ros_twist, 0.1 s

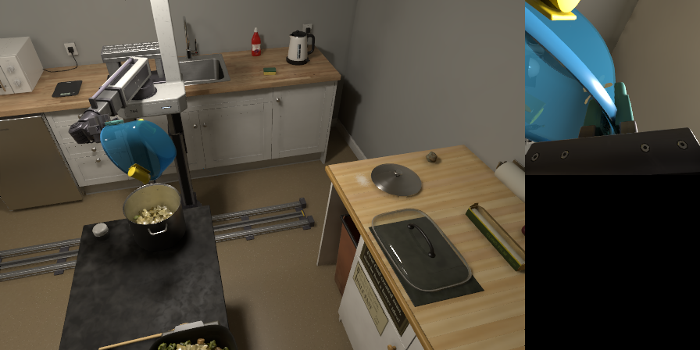R 615 -26 1405, 41 85 33, -50 -9 86, 10. Base. Camera 1758 237 2107, -73 17 -67, 23 97 0

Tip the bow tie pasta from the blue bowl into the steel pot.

twist: {linear: {x: -0.001, y: 0.000, z: 0.099}, angular: {x: 0.00, y: 0.00, z: 0.00}}
gripper: {position: 0.000}
cmd_vel: {linear: {x: 0.000, y: 0.000}, angular: {z: 0.00}}
